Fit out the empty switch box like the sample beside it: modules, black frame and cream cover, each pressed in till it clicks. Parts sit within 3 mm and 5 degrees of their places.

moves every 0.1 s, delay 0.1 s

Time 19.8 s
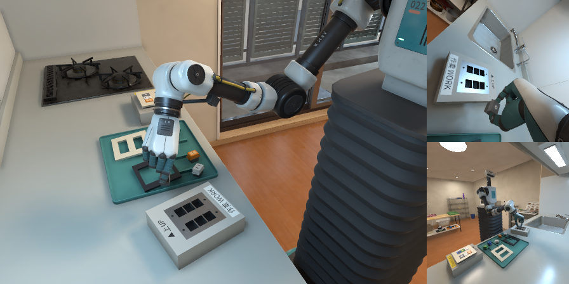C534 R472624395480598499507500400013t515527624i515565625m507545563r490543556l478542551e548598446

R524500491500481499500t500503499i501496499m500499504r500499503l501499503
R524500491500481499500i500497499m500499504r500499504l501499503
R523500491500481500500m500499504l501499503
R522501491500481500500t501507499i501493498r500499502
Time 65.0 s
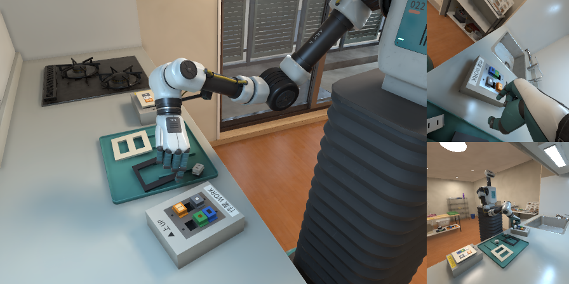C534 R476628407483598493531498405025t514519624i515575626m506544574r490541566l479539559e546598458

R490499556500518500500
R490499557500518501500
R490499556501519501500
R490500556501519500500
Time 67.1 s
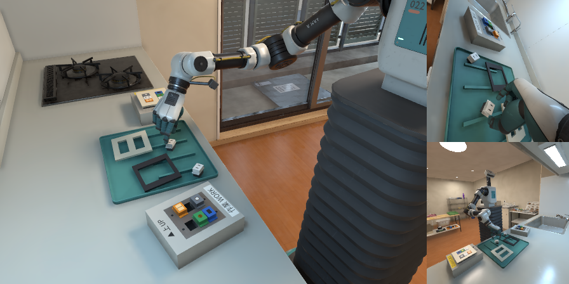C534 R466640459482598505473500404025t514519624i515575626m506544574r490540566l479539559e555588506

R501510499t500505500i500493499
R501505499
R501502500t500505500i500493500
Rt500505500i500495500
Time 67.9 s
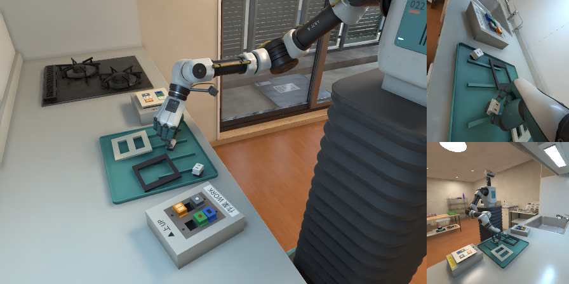C534 R466645459482598505473500404012t515528624i515566625m506544573r490540566l479539559e555591503

Rt503528489m500500497r500500497
Rt502526490m500500497r500500497l501501498
Rt502525491i505474490m500500497r500500497l500500498
Rt502521493i504477492m500500497r500500497l500500498
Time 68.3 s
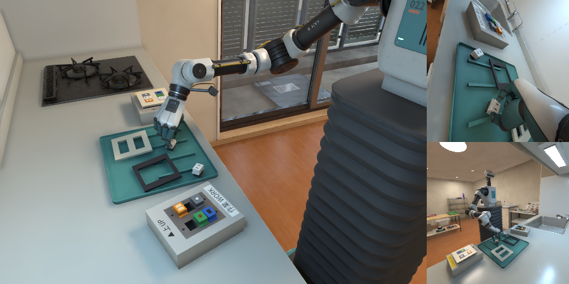C534 R466645459482598505473500404011t515529624i515566625m506544569r490540562l479540555e555591503

R501499499t502517494i502481493m500500497r500500497l500500498
Rt503515495i500482494m500500497l500501498
Rt502514496i501484495m500500497r500501498l500501498
Rt502517495i502483494
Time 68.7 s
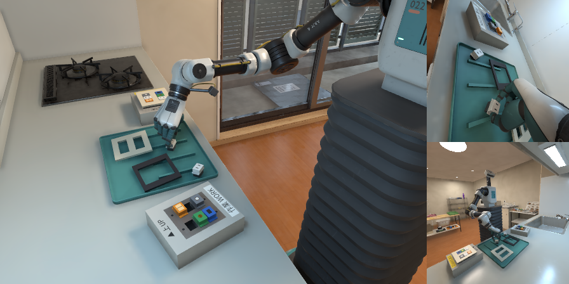C534 R466645459482598505473500404012t515528624i516565625m506544565r490540559l479540553e555591503

Rt503521493i503479492m500501498r500501498l500501499
Rr499501499l500501499
R500494499t503526491i504475490
R501487498t503528490i505472489r500501499
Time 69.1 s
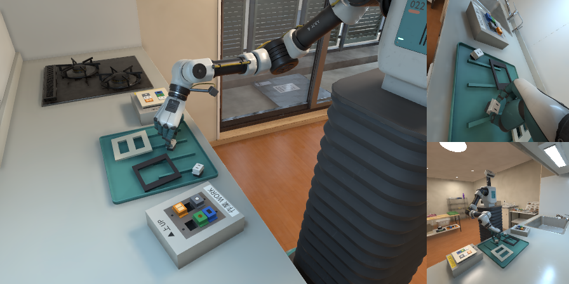C534 R466645459482598505473500404012t516528624i515565625m506545563r490541557l478541551e555591503

R502477495500497500500t503530489i506471488r500502499
R504468490500493500500t502528490i505472489
R505463480500490500500t502524492i505475491
R509465467500487500500t501519494i503480493
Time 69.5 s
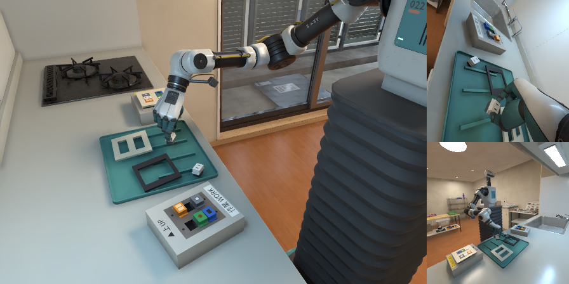C534 R467635457481598504479500402011t515529624i516565625m506545563r490543556l478542551e554588505

R511471456499486500500t501514496i500485495
R513480450499486500500t503512497i499487496
R513487447500486500500t503510497i502489497
R514492446500486500500t502508498i501492498
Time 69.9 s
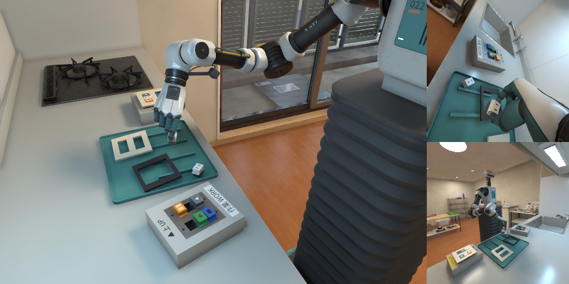C534 R471625439481598499498499400012t515528624i515565625m506545563r490543556l478542551e550591496

R514495446500486500500t501509498i501491498
R514497446499486500500t501515496i502486496
R514498446499486500500t502523493i504478493
R514499447500486500500t502522493i503479493
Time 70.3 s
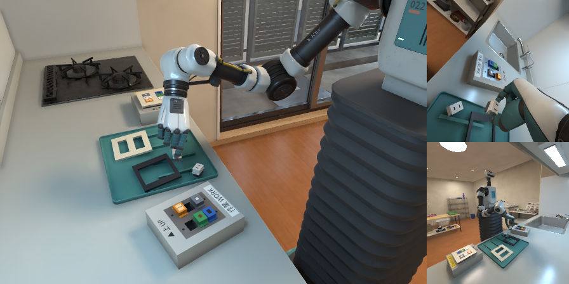C534 R476624417481598495518498402012t516528624i516565625m506545563r490543556l478542551e548599473

R515499447500486500500t502521494
R515498446500486500500t501518495i501482494
R514498446500486500500t501516496i502484495
R514499446500486500500t501512497i502488497
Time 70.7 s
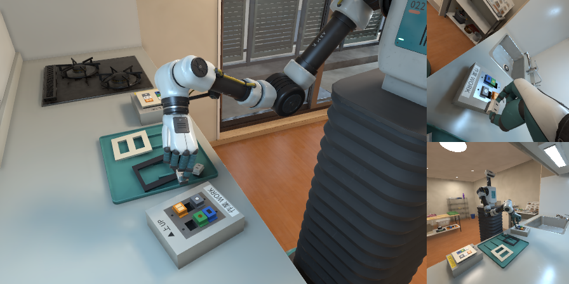C534 R482624395483598491537498407012t515528624i515565625m506545563r490543556l478542551e548599450

R514501450499487500500t501509498i501491498
R512503456499488500500t501507499i501494499
R509505467499491500500t500505499i500495499m500500501r500500501l500500501
R507507478500495500500t500504499i500496499m500499503r500499502l501499502
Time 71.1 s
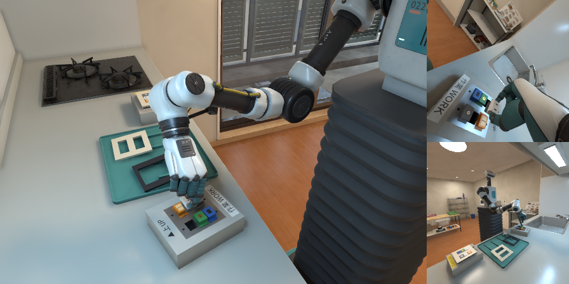C534 R486626375485598488553498415013t515527624i515566626m506545563r490543556l478542551e548593431

R505508488500497501500t500503499i500496499m500499504r500499503l501499503
R503505495t500502499i500497499m500499504r500499503
R501502499m500500504r500499503l500499502
Rt501506499i501494499
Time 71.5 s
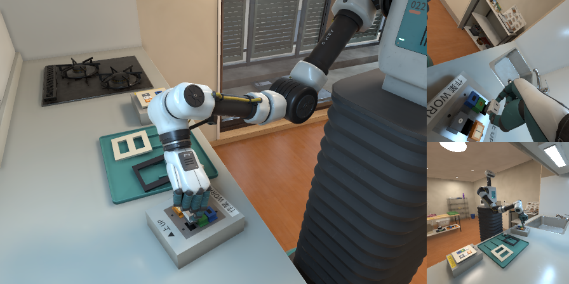C534 R487629370485598487557498418013t515526624i515566625m506543567r490542560l479541554e549591427

Rt501512497i502488497m500501500
Rt502521494i503480493r500501499l500501499
Rt502524492i504476491m500500497r500501497l501501498
Rt502522493i504478492m500500497
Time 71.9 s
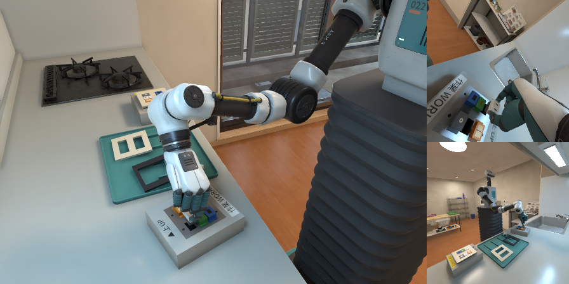C534 R487629370485598487557498418012t515528624i515565625m506544568r490542560l478540554e549591427

Rt502521494i504480493m500500497r500501497l500501498
Rt502520494m500501497l500501498
R502498501t502518495i502482494r499501498
Rt501515496i501484495
